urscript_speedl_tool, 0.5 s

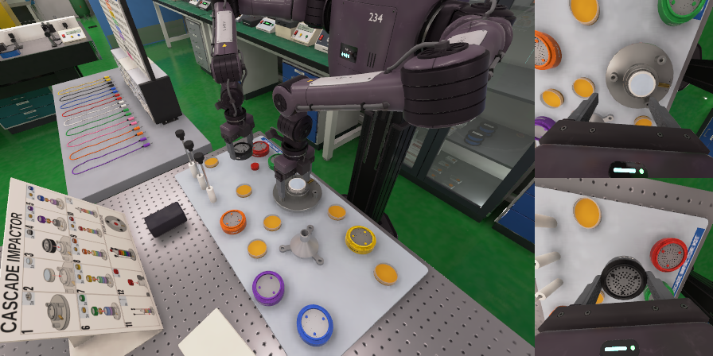R -132 558 720, 0 100 -1, 66 1 75, 77. L 40 552 529, 0 100 0, 78 0 63, 90. Base. Camera 652, -5 70 71, 100 7 0

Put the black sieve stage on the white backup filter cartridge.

speedl(in_tool([-0.210, 0.007, -0.032, 0.00, 0.00, 0.00]), a=5) # right
rq_move(99) # right
speedl(in_tool([-0.124, -0.186, 0.002, 0.00, 0.00, 0.00]), a=5) # left
rq_move(45) # left
set_base([0.000, 0.000, 0.000])
